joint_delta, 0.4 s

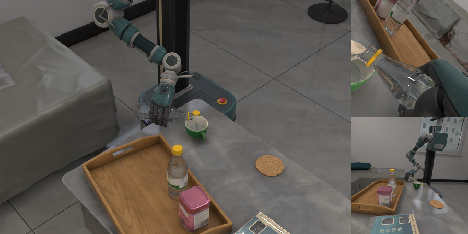R joints -39 29 -5 114 141 66 -83, 273 -375 51, 16 -25 -95, 52 -80 30, 22, tips 16 26 122, 21 65 124, 4 61 123, -12 64 122, -27 87 110. Torso joints 523. Camera 1288 -1238 1249, -56 50 -66, 67 74 0

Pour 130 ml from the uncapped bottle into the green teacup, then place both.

R500501499503501506494485t501514497i500490498m500500500r500496499l500499500
